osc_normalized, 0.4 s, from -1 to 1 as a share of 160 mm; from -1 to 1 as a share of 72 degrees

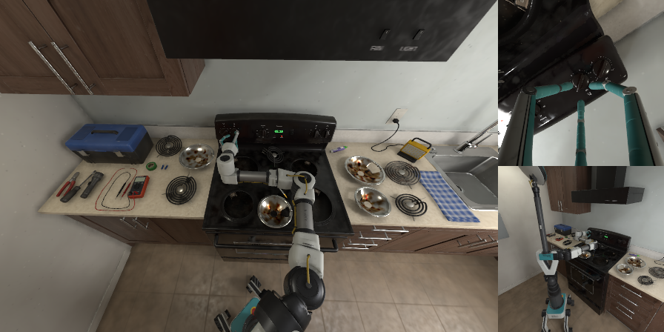R 789 -509 189, 69 -68 -24, 48 18 86, 39, tips 0 -26 200, 22 13 199, -22 13 199. Base. Head -42 50. Camera 149 -60 854, 47 -42 -77, -67 -74 0

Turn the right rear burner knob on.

[-0.446, -0.409, 0.001, -0.115, 0.114, 0.036, 0.56, 0.000, 0.000, 0.000, 0.000, 0.000, 0.000, 0.000, 0.000, 0.000, 0.000, 0.000, 0.000, 0.000, 0.000]
